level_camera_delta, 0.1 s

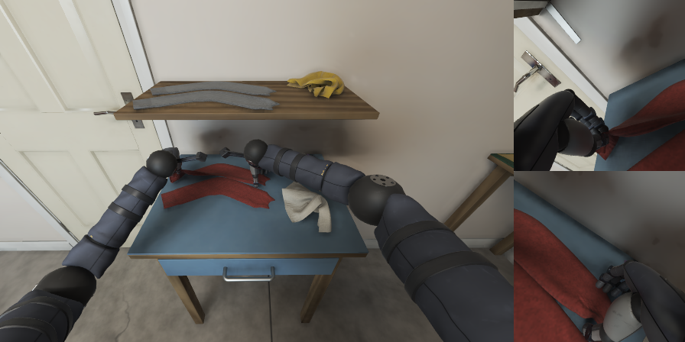R 4 493 589, 1 100 5, 17 -5 98, 57, tips 14 11 124, 21 83 126, 4 83 126, -13 84 121, -28 86 110. L -289 444 580, -13 93 35, 32 37 -87, 0, tips 13 -39 125, 19 -52 126, 4 -50 126, -12 -47 122, -28 -49 110. Base. Head 0 38. Camera 1309, 0 62 79, 100 0 0

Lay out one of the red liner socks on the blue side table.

R500503500500500500501t500500500i500500500m500500500r500499501l500500500 L500501501t504474489i500515494m501507497r500499500l501500500 E500500
